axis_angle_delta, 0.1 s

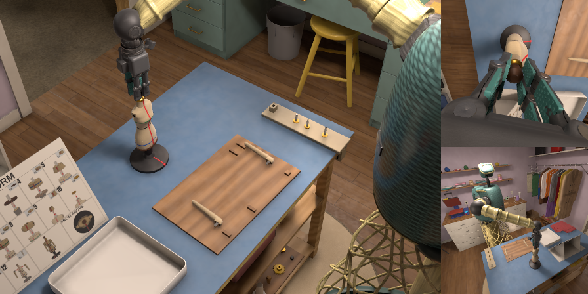R 828 -328 306, 2 0 -100, -68 73 -1, 21. Base. Camera 445 940 1400, 8 -69 -72, -100 -9 -2

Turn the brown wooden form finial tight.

position: 0.0 0.1 -0.1; rotation: 0.13 -0.01 0.99 0.2; gripper: 1.5
base: 0.0 0.0 0.0
